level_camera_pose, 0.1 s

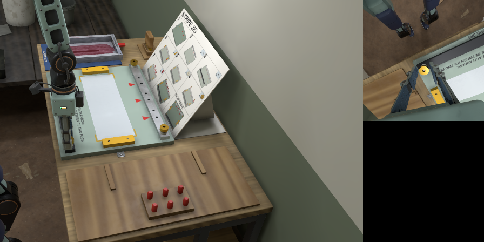R -239 880 951, 1 100 0, -14 0 99, 39. Base. Camera 943, 7 63 77, 99 -12 0
R440720488501600500486500599039 B500500500

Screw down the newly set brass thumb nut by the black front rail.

R440720488500600501442499582039
